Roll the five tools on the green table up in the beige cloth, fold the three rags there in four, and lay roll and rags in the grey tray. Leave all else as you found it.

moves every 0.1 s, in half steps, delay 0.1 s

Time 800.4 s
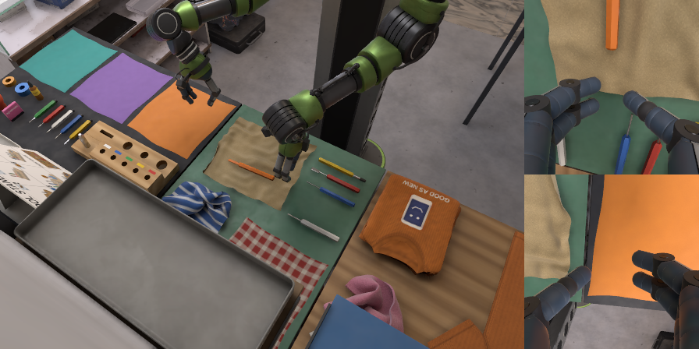C557 R449704444496600494406498533039t500471645i512528647m488528647e506645501 L516718389490598483550520584021t500520645i512481647m488481647e583643433

L583500473500502497500
L579502472
L576504472502502497500
L573506473502502497500
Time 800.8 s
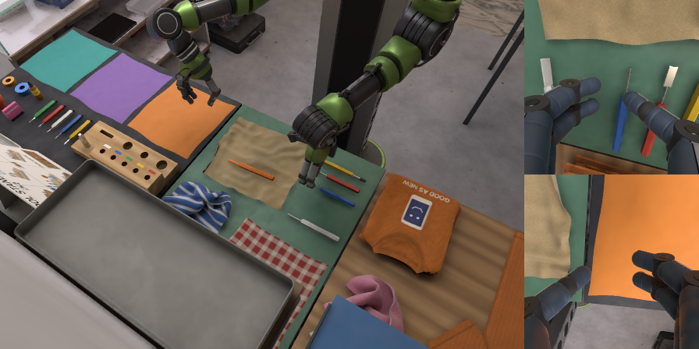C557 R449704444496600494406498533039t500471645i512528647m488528647e506645501 L529718384490598483551520584021t500520645i512481647m488481647e589644436

L571510476502502497500
L565512477
L545510484
hold
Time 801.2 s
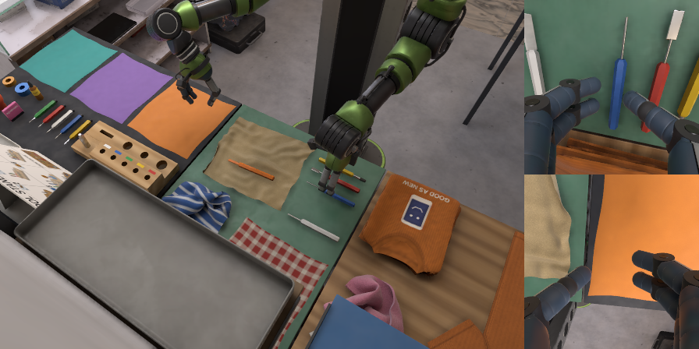C557 R449704444496600494406498533039t500471645i512528647m488528647e506645501 L543720379491598485552518584021t500520645i512481647m488481647e593644438

hold
hold
hold
L502510497505500496500i500501500m500501500
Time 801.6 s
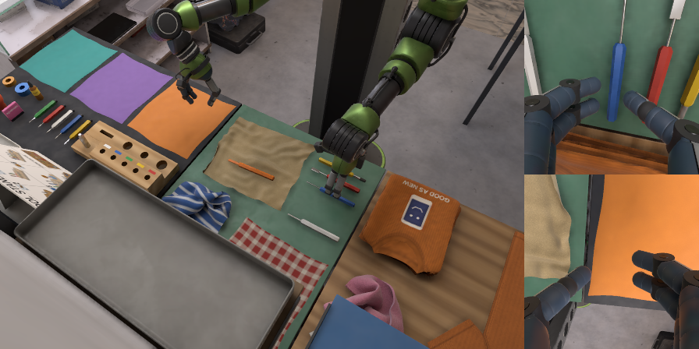C557 R449704444496600494406498533039t500471645i512528647m488528647e506645501 L544721378492598484552518584021t500520645i512481647m488481647e593644438

L503520492509500494500
L503526492512500494500
L502526494512500494500
L502524497512500494500
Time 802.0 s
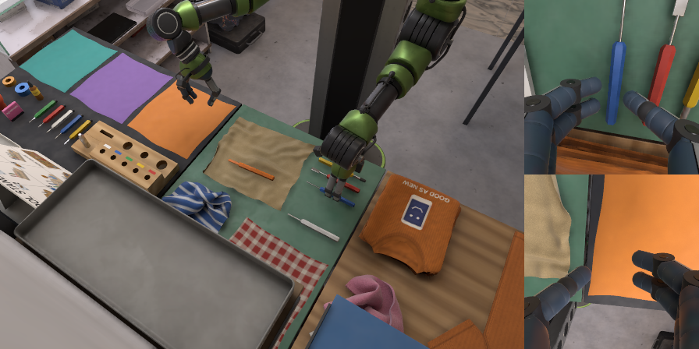C557 R449704444496600494406498533039t500471645i512528647m488528647e506645501 L544724377495599489552512584020t500520645i512482647m488482647e589644433

L501522498509500494500
L502522501508500496500
L502520501505500496500
L502514501504500498500
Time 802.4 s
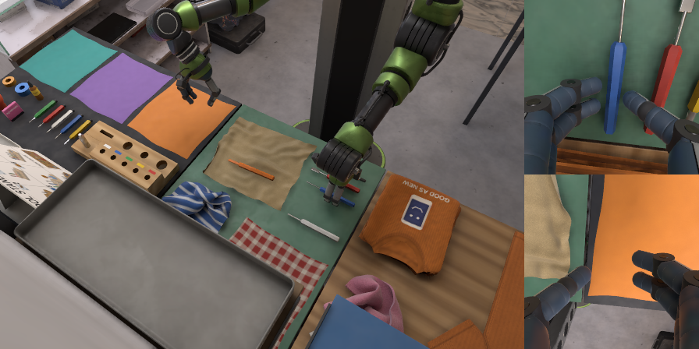C557 R449704444496600494406498533039t500471645i512528647m488528647e506645501 L544729377498600495553505585020t500520645i512482647m488482647e586643429

hold
hold
Lt500499501
hold
Lt500497501i500504500m500504500
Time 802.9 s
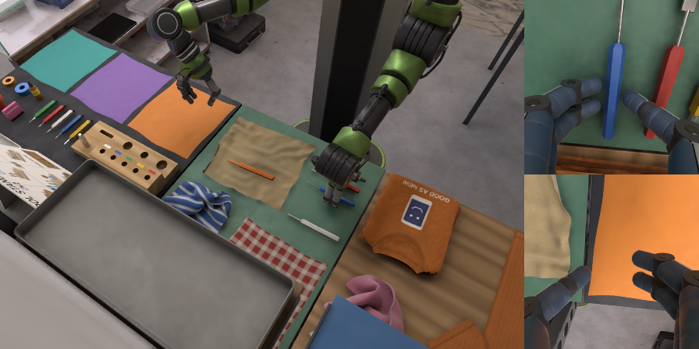C557 R449704444496600494406498533039t500471645i512528647m488528647e506645501 L544729377499600497553503585020t500519645i512482647m488482647e585642428

L500504500t500495500i500505500m500505500
Lt500494500i500505500m500505500
Lt500494500i500505500m500505500
Lt500497500i500505500m500505500
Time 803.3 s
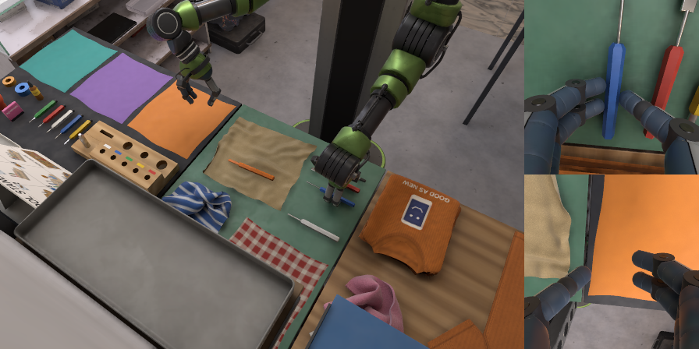C557 R449704444496600494406498533039t500471645i512528647m488528647e506645501 L544729377499600497553503585012t500515646i512486647m488486647e585642427

Lt500497499i500502499m500502499
Lt500492497i500505498m500505498
Lt500488494i500508496m500508496
Lt500487494i500509496m500509496
L502504501i500510496m500510496
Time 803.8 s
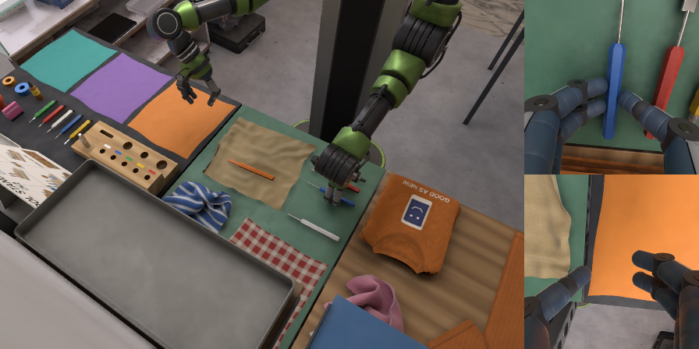C557 R449704444496600494406498533039t500471645i512528647m488528647e506645501 L544730377499600497553503585009t500514645i512488647m488488647e585642427

hold
hold
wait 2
L500488503495498504500
L500472503488498506500
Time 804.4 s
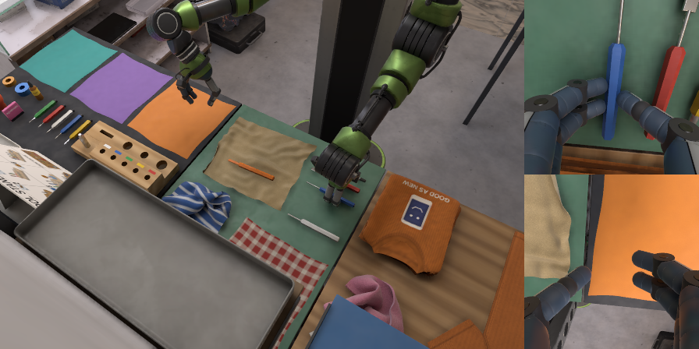C557 R449704444496600494406498533039t500471645i512528647m488528647e506645501 L544730377498600497553504585008t500513644i512488646m488488646e586643428

L498464506483496510500
L495462506483496510500
L485470514484496511500
L472476517487498508500
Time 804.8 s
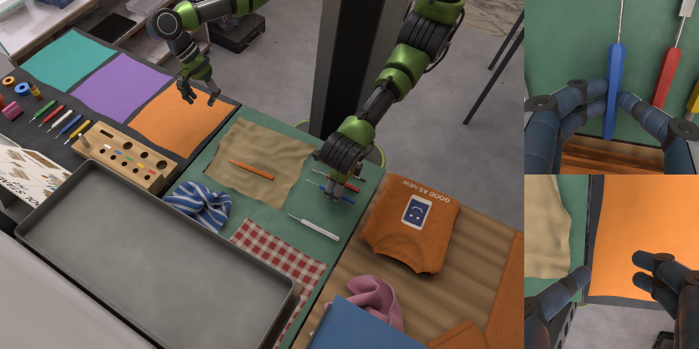C557 R449704444496600494406498533039t500471645i512528647m488528647e506645501 L544724378494599488550514585008t500513644i512488646m488488646e591644435

L453482525490500507500
L437484530490500507500
L423486539490498507500
L413488545490498507500
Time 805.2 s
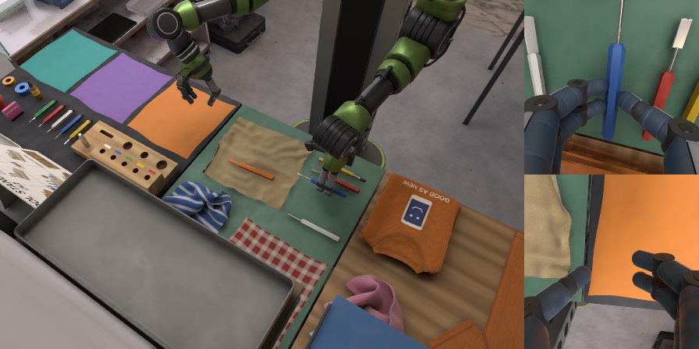C557 R449704444496600494406498533039t500471645i512528647m488528647e506645501 L537721381490598482549521584008t500513644i512488646m488488646e591644437

L412490546490498507500
L413494545490500507500
L415498543490498507500
L416502544491498508500
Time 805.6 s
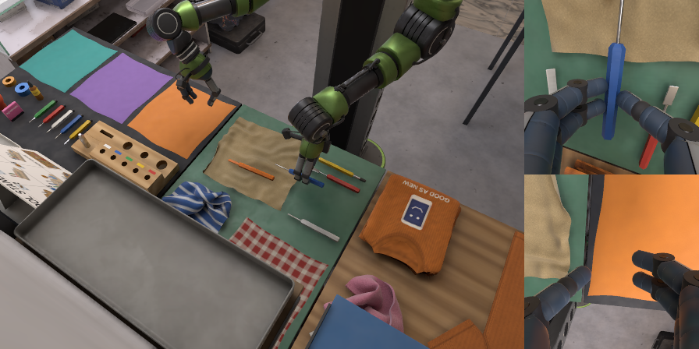C557 R449704444496600494406498533039t500471645i512528647m488528647e506645501 L520719389487596474547529583008t500513644i512488646m488488646e587644437

L415506546492498507500
L413506545492498507500
L416510544492498507500
L421510541491500508500t500489497i500511496m500511496
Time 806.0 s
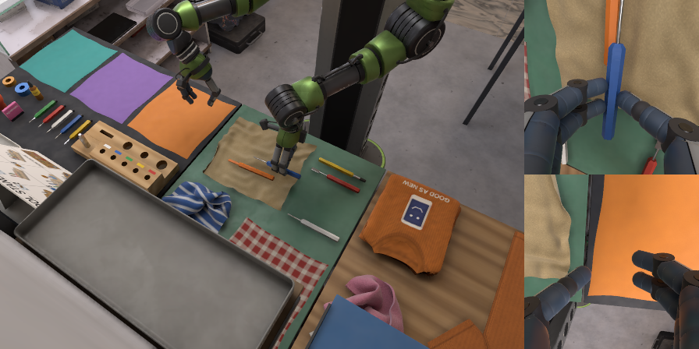C557 R449704444496600494406498533039t500471645i512528647m488528647e506645501 L504721396484594469545535582008t500513644i512488646m488488646e580643436

L437512533491500508500
L455514526492500507500
L474514515495498506500
L486514509
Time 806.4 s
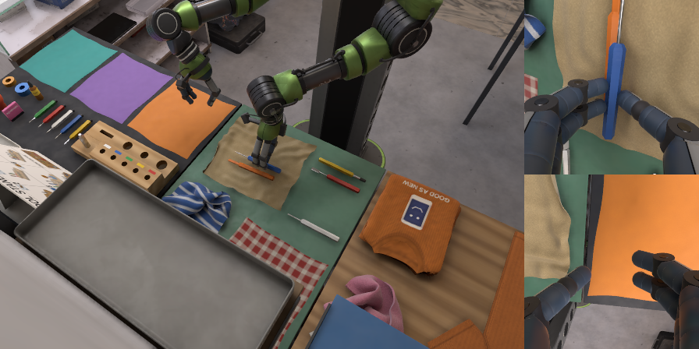C557 R449704444496600494406498533039t500471645i512528647m488528647e506645501 L493723402481591464543541580008t500514646i512488646m488488646e575641436

L493514502499500502500
L496516502
L497518500
L499520502
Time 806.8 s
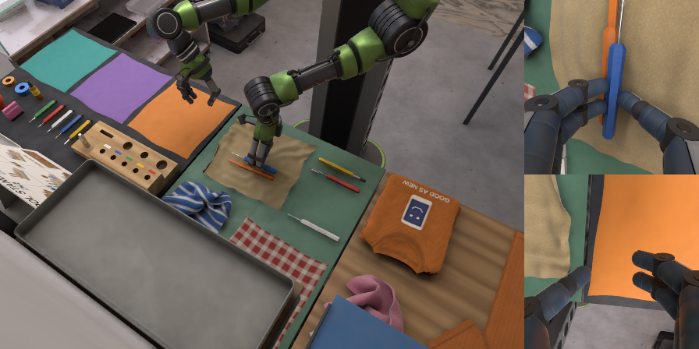C557 R449704444496600494406498533039t500471645i512528647m488528647e506645501 L491726402480591463542542580008t500514646i512488646m488488646e572641436

hold
L502506501t500486494i500510496m500510496
hold
hold
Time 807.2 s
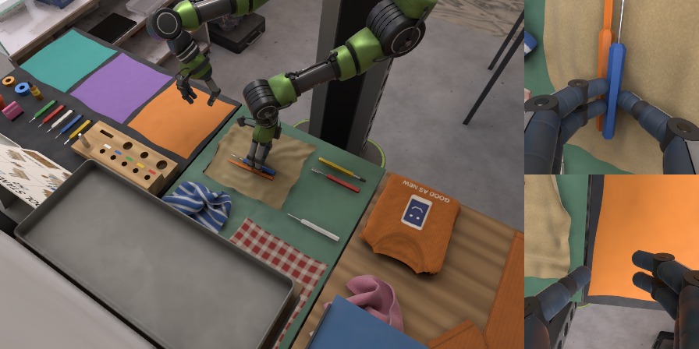C557 R449704444496600494406498533039t500471645i512528647m488528647e506645501 L491728403480590463542543580008t500514646i512488646m488488646e572641436

Lt500487494
Lt500491496i500506497m500506497
Lt500500499i500499499m500499499
Lt500506500i500494500m500494500
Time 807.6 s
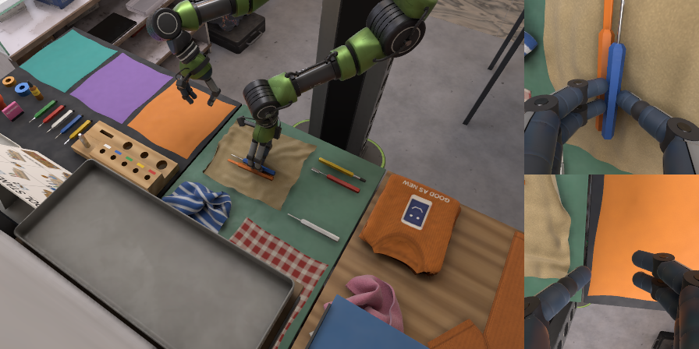C557 R449704444496600494406498533039t500471645i512528647m488528647e506645501 L491728403480590463542543580009t500513645i512488646m488487646e572641436

Lt500507500i500494500m500494500
Lt500506501i500494501m500494501
L503500500t500503501i500496501
Lt500503501i500499500m500499500
